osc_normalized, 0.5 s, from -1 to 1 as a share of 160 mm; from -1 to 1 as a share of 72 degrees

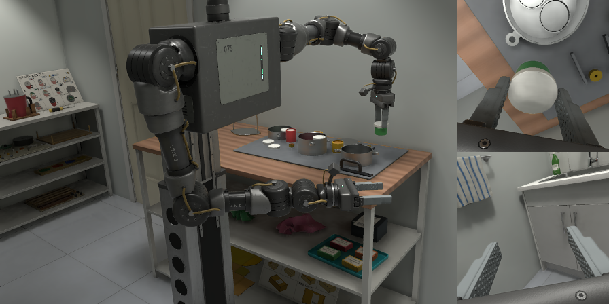R 475 137 932, 80 60 0, 60 -80 0, 76. L 237 699 963, 0 2 -100, -72 69 1, 53. Base. Camera 898 -939 1438, -64 70 -32, 76 65 -7

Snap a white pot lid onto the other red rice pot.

[0.000, 0.000, 0.000, 0.000, 0.000, 0.000, -0.39, 0.320, -0.795, 0.079, -0.002, 0.000, -0.307, 0.26, 0.000, 0.000, 0.000]
